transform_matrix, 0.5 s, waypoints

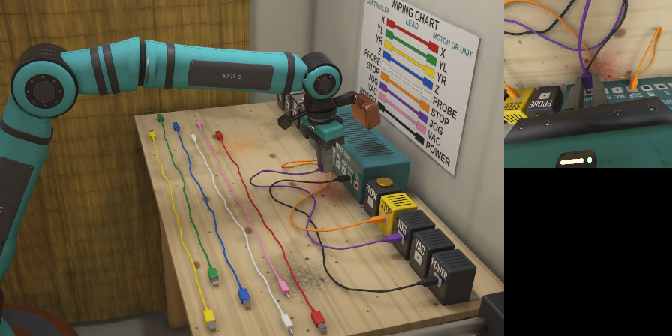R 893 52 924, 14 4 -99, -26 97 1, 16. Camera 517 -1138 1587, 15 87 -48, 99 -17 0
matrix: -0.956 -0.257 0.140 0.893 -0.253 0.966 0.045 0.052 -0.146 0.007 -0.989 0.924; gripper: 0.016

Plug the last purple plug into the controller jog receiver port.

matrix: -0.984 -0.103 0.145 0.927 -0.102 0.995 0.011 0.017 -0.146 -0.004 -0.989 0.890; gripper: 0.000
